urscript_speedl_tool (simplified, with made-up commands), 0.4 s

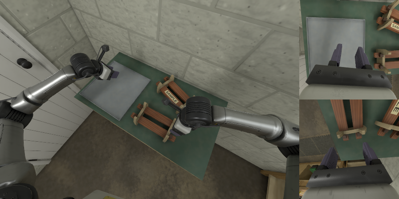R 126 493 117, -11 99 1, 51 5 86, 70. L -199 484 400, 38 80 47, 75 3 -66, 38. Base. Head 15 64. Camera 702, 0 90 44, 100 0 0

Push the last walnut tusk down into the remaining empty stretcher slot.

right: speedl(in_tool([0.003, 0.004, -0.007, 0.01, 0.01, 0.00]), a=5)
right: rq_move(66)
left: speedl(in_tool([0.000, 0.000, 0.000, 0.00, 0.00, 0.00]), a=5)
left: rq_move(151)
set_base([0.000, 0.000, 0.000])
set_head([0.00, 0.00])
